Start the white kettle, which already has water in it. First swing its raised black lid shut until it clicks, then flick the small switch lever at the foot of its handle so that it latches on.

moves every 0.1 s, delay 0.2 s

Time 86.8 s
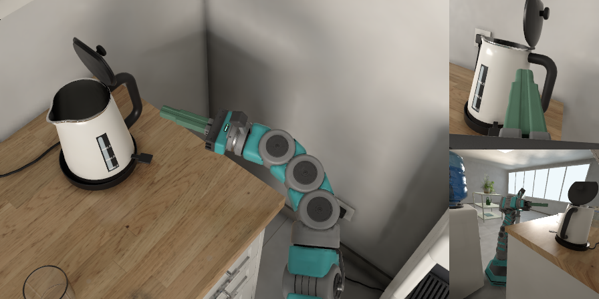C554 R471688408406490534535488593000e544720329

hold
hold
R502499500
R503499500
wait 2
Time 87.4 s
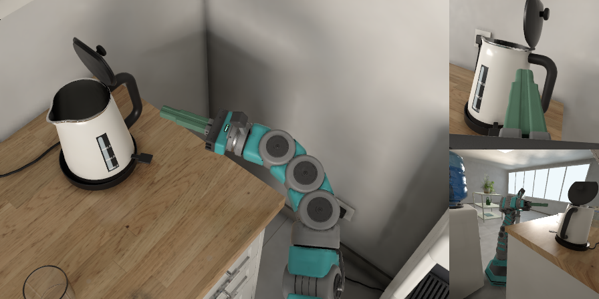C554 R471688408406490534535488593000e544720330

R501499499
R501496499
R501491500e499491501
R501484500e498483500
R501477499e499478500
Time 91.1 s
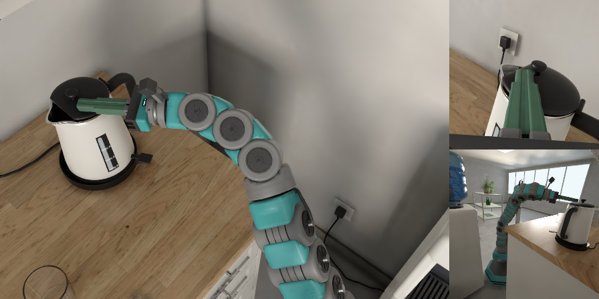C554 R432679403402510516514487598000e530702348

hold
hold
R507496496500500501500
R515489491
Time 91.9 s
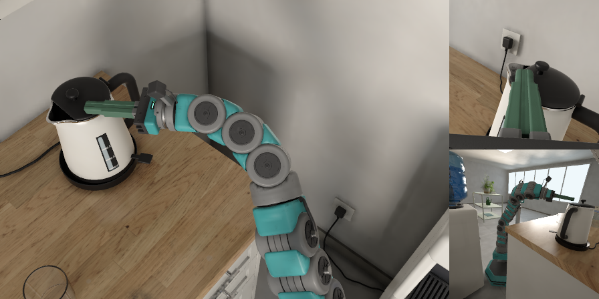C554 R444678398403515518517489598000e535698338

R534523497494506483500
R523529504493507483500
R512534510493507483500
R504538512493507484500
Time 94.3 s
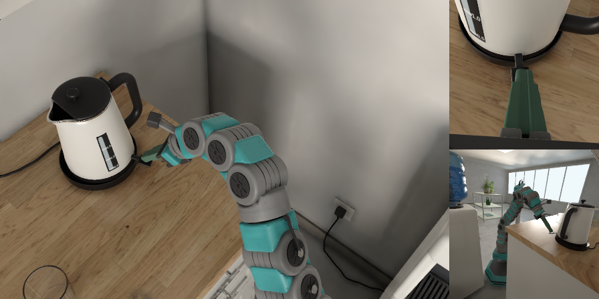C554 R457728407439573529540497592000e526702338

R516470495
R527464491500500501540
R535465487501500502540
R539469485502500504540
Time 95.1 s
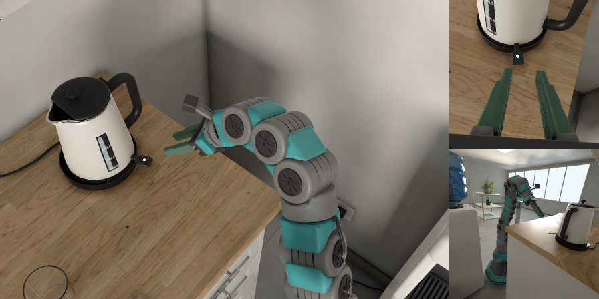C554 R479704399433568531541498591040e544691330

R512493496
R504497498500500500500
hold
hold
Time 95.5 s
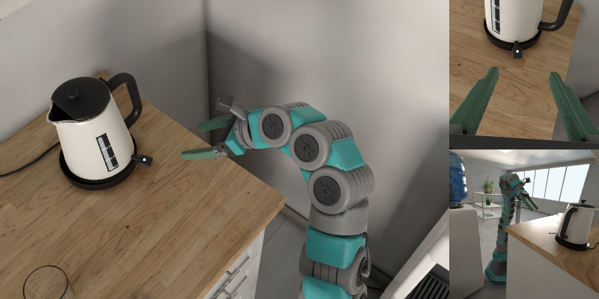C554 R487698396430563532540498592076e548689327

hold
hold
hold
hold
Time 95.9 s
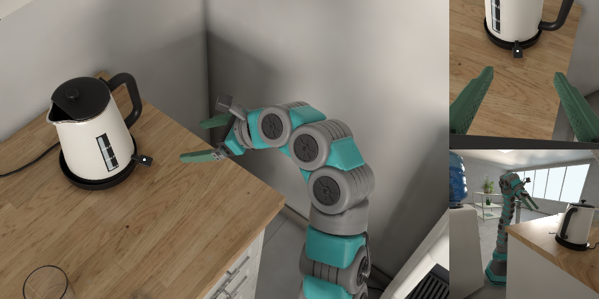C554 R486699396430564532540498592080e548689327

hold
hold
hold
hold
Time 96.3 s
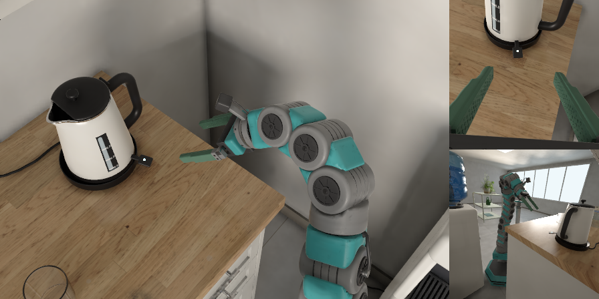C554 R486699396430564532540498592080e548689327

hold
hold
hold
hold
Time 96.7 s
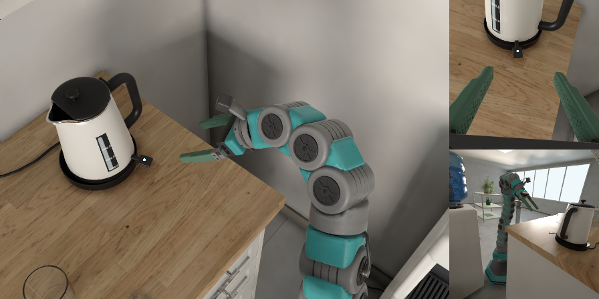C554 R486699396430564532540498592080e548689327

done
